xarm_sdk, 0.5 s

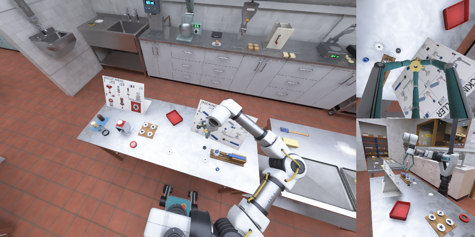R 572 -109 214, 26 1 -97, 96 -13 26, 31, tips 0 -22 199, 18 12 199, -19 12 199. Camera 152 6 951, 54 12 -83, 20 -98 -1
arm.set_servo_cartesian([571.9, -109.3, 214.1, 165.1, -2.4, 83.2])
arm.set_gripper_position(151)
arm.move_thumb(0.0, -21.6, 198.7)
arm.move_index(18.5, 11.5, 199.0)
arm.move_middle(-19.2, 11.8, 198.9)

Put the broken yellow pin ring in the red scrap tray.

arm.set_servo_cartesian([656.3, 1.5, 214.0, 152.6, 3.2, 95.9])
arm.set_gripper_position(77)
arm.move_thumb(0.0, -12.1, 196.8)
arm.move_index(5.8, 3.5, 194.9)
arm.move_middle(-6.7, 4.7, 194.8)
